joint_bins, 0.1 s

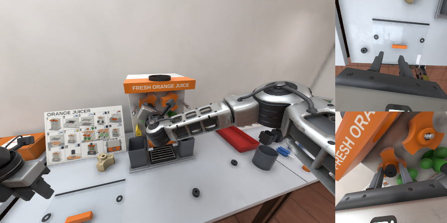R joints 104 12 -114 98 4 -72 -35, 609 26 345, 99 16 0, 14 -84 -52, 42. L joints 102 85 -100 127 86 -84 -138, 353 341 193, 15 0 -99, 0 -100 0, 42. Torso joints 395. Base. Camera 132 -9 542, 90 -8 -42, -9 -100 0

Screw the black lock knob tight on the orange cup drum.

142 121 114 128 138 131 100 96 129 128 129 128 129 127 128 96 127 128 128 128
